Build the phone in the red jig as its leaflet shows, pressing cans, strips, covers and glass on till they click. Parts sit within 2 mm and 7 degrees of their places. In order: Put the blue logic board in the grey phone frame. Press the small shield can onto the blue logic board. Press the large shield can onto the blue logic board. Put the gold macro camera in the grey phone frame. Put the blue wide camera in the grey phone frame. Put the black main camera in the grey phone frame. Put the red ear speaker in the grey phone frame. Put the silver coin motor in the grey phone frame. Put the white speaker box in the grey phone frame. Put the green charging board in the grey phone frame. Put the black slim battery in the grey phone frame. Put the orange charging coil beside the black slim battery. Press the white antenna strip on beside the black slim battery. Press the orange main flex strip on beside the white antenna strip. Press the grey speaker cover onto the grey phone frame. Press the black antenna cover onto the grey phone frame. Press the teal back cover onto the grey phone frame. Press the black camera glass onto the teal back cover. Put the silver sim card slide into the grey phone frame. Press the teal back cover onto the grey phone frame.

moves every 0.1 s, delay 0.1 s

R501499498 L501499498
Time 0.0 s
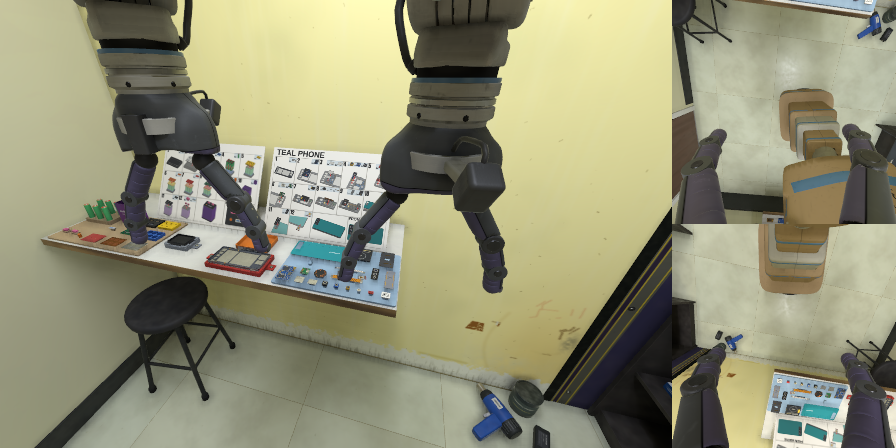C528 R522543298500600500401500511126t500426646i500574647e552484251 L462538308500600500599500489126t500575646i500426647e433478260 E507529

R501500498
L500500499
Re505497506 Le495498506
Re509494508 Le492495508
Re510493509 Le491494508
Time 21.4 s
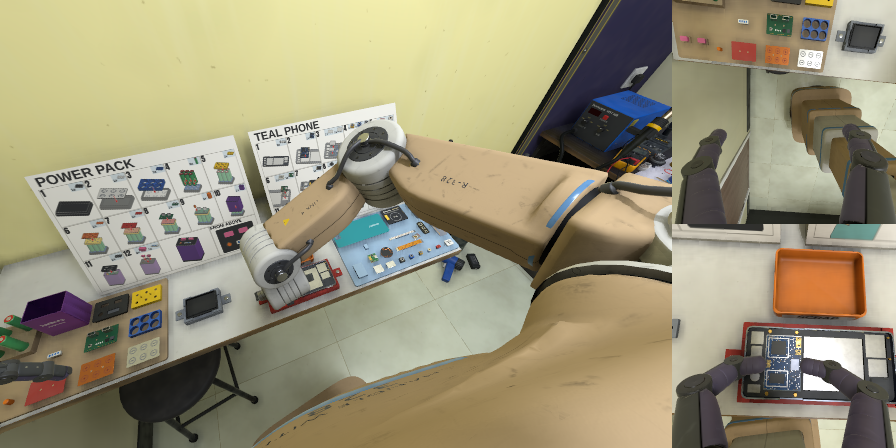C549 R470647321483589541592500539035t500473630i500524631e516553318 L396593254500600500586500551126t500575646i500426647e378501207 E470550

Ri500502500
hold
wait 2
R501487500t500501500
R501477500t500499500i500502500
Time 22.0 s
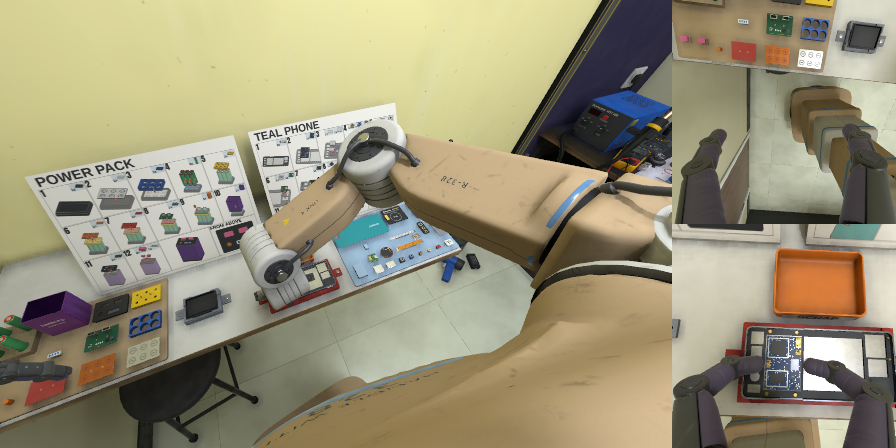C549 R470647321483589541592500539040t500471630i500528631e516553318 L396593254500600500586500551126t500575646i500426647e378501207 E470550

R502483500499503500500
R502493500498507500500t500496500i500504500
R501497501496514500500
R500498501494520501500t500497501i500504503e493497495
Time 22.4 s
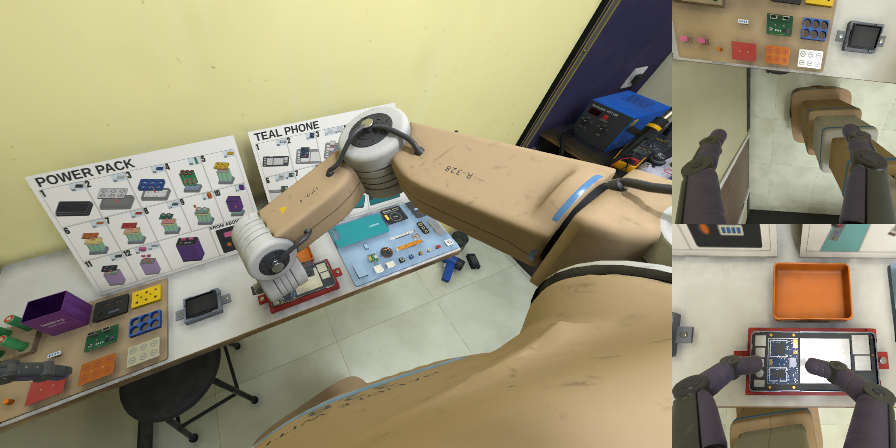C549 R470641321484590541594501534044t500470630i500530631e516549319 L396593254500600500586500551126t500575646i500426647e378501207 E470550

R500498501493522502500t500497502e490490494
R500497501493523503500t500497504i500504505
R501497501493523503500t500497504
R502497502493524504500t500498504i500504505e500500500
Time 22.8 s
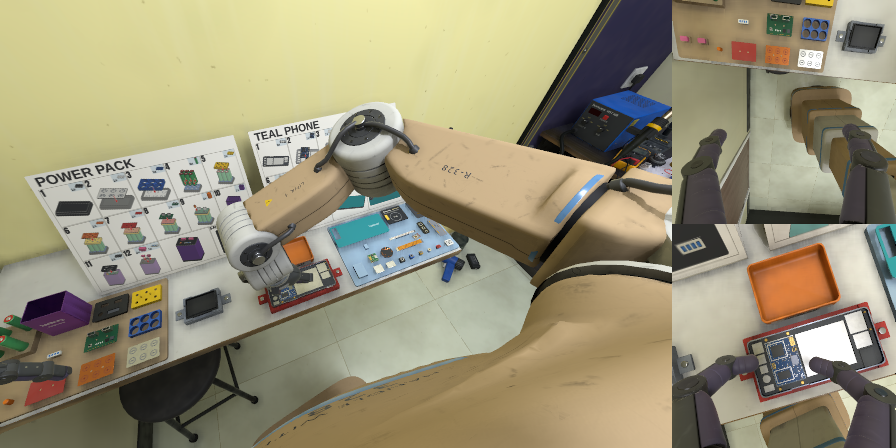C549 R470641322494594535600506502053t500465632i500534634e514547317 L396593254500600500586500551126t500575646i500426647e378501207 E470550

R501497502493524505500t500497505i500503504
R500497502494524505500t500497504i500504505e501497501
R502498501495523505500t500495505i500503504
R502497501495523506500t500496504i500503505e504498504
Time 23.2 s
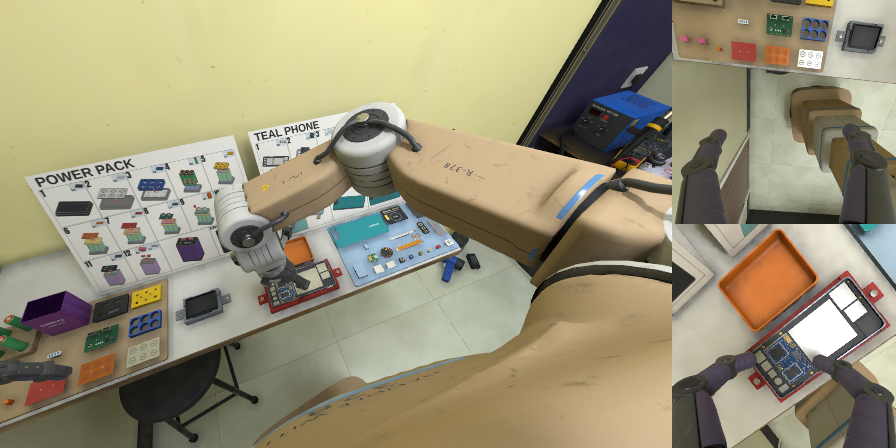C549 R469640322499597526593510465061t500462639i500539640e514546318 L396593254500600500586500551126t500575646i500426647e378501207 E470550

R502497502496523507500t500496505i500503504
R501497502497523508500t500497504i500503504
R501497501497524508500t500496503i500503502
R502498501497523507500t500495501i500504501
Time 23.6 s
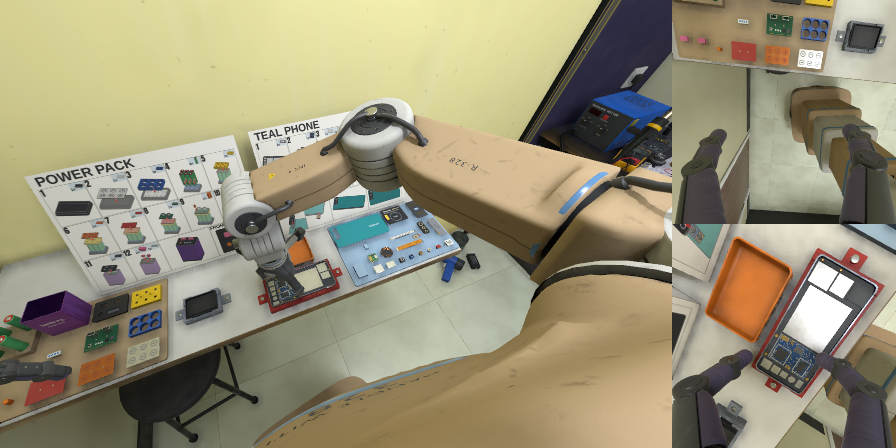C549 R469639323497598521573516434071t500456645i500544645e517546320 L396593254500600500586500551126t500575646i500426647e378501207 E470550

R502498501498522507500
R502498501499519507500t500498500
R502498500500513505500
R502498499500508503500e500496501
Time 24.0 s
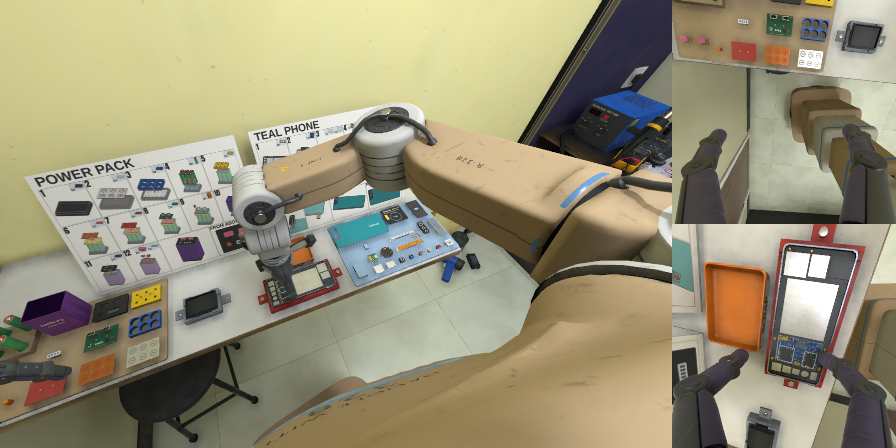C549 R469639324493598519545520413079t500452646i500548646e521549323 L396593254500600500586500551126t500575646i500426647e378501207 E470550

hold
R501499499500501500500
hold
hold
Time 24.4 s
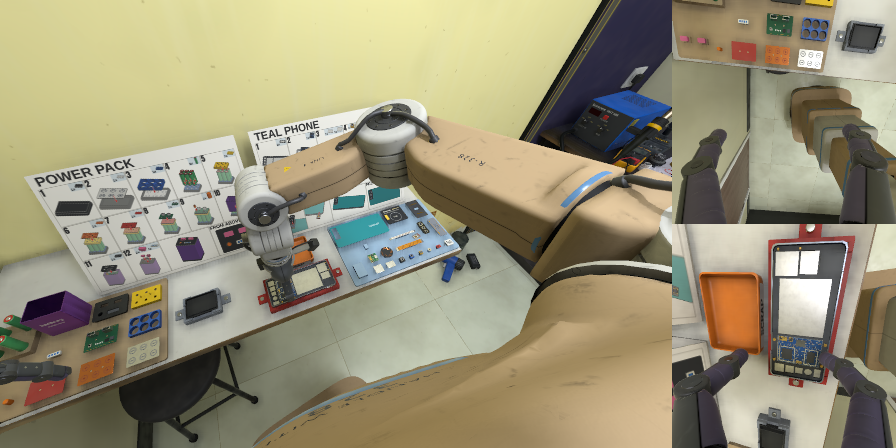C549 R469639323492598520538521410080t500451646i500548646e521548323 L396593254500600500586500551126t500575646i500426647e378501207 E470550

R502501500
R502504499500500501500
R502504499
R502503499
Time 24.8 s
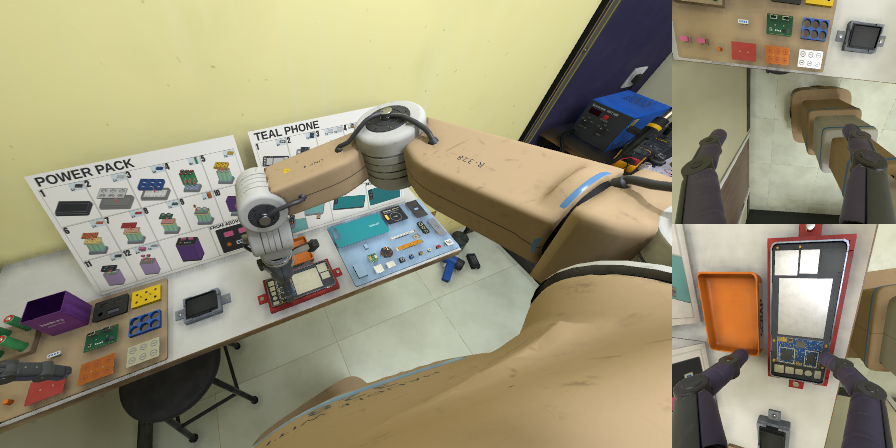C549 R469640323492598519538521410080t500451646i500548646e521548323 L396593254500600500586500551126t500575646i500426647e378501207 E470550

R501501500
hold
R500499501
R501499502
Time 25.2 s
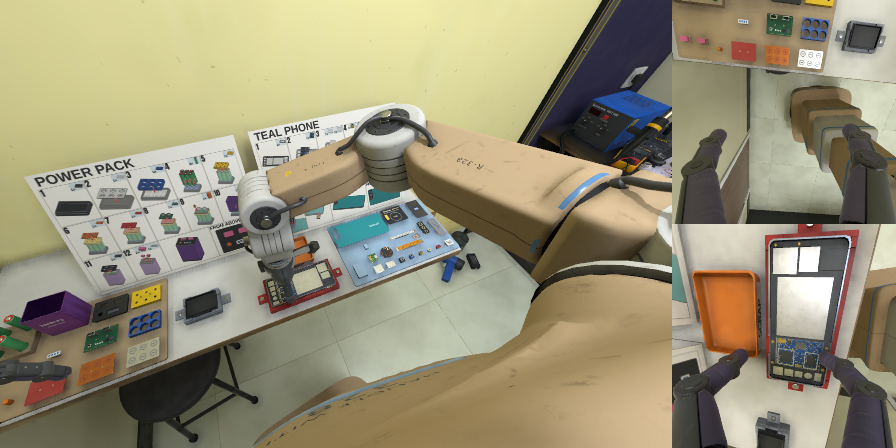C549 R469641324492598519538521410080t500451646i500548646e521549323 L396593254500600500586500551126t500575646i500426647e378501207 E470550

hold
R501498500
R501495499
R501492499
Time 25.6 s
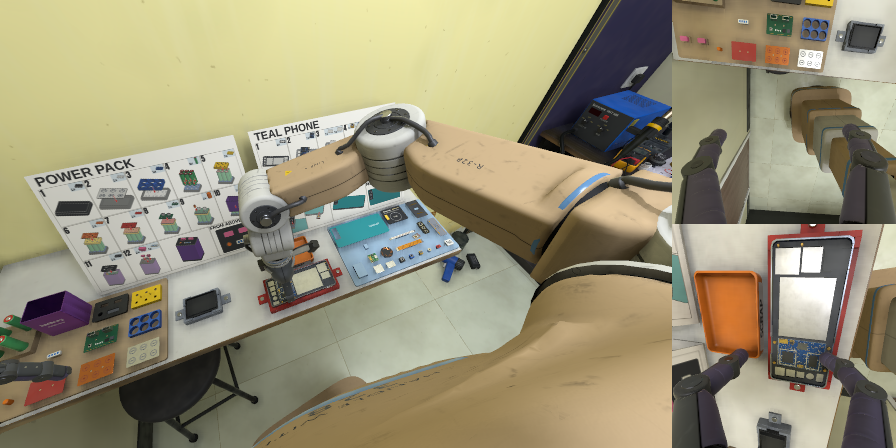C549 R469641324492598519538521410080t500451646i500548646e521549323 L396593254500600500586500551126t500575646i500426647e378501207 E470550

R502493500
hold
hold
hold
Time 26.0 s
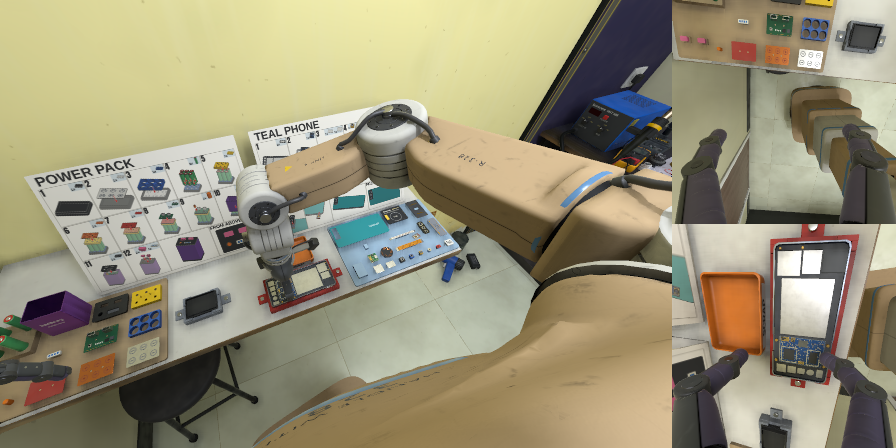C549 R469639324492598519538521410080t500451646i500548646e521548323 L396593254500600500586500551126t500575646i500426647e378501207 E470550

R501493499i500499500
R501489499i500500501
R502496498i500500501e499495500
R502505497499500500500i500501500
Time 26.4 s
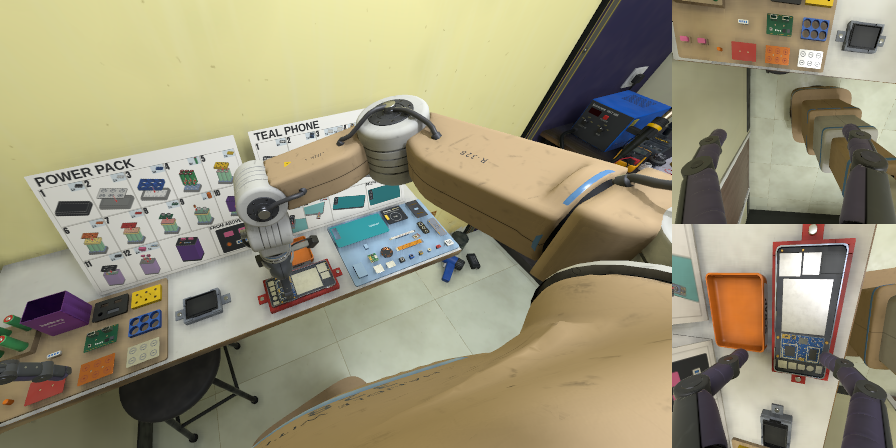C549 R469636324492598519538521410080t500451646i500548647e521547323 L396593254500600500586500551126t500575646i500426647e378501207 E470550

R501505498i500500499
R502501499
R502499499
hold
hold
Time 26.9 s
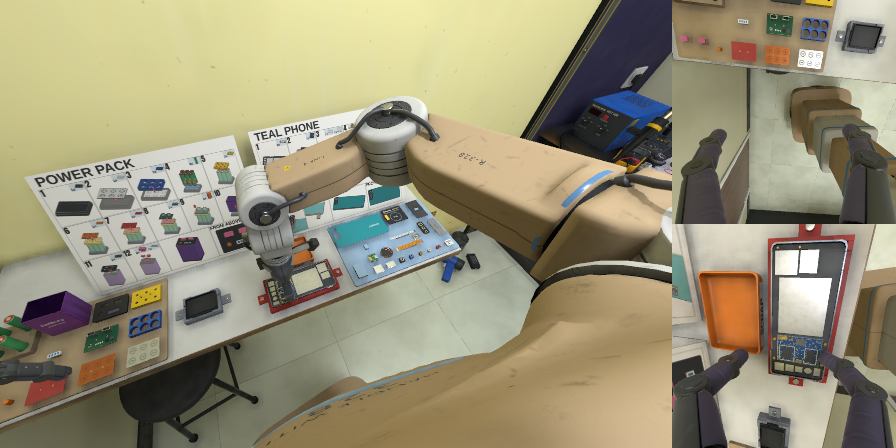C549 R469639323492598519538520410080t500451646i500548646e521547323 L396593254500600500586500551126t500575646i500426647e378501207 E470550

R501502499501500500500
R501504499
R501504500
R501503500
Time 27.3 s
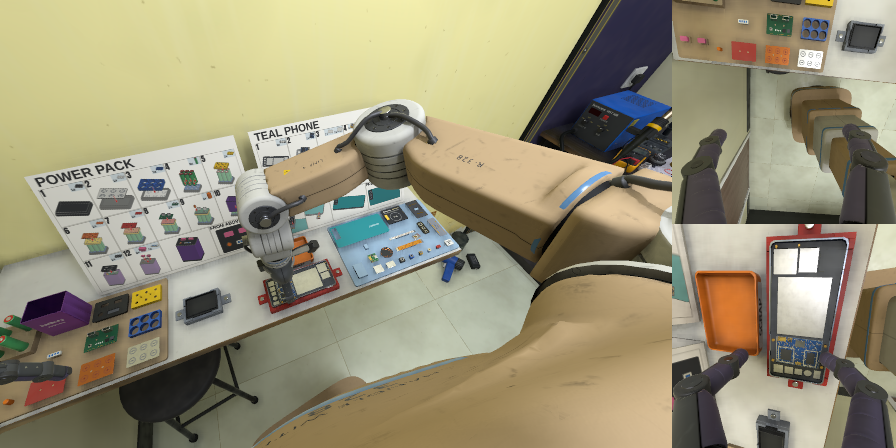C549 R469640323492598519538521410080t500451646i500548646e521548323 L396593254500600500586500551126t500575646i500426647e378501207 E470550

hold
R501499500
R501498501
R501498502
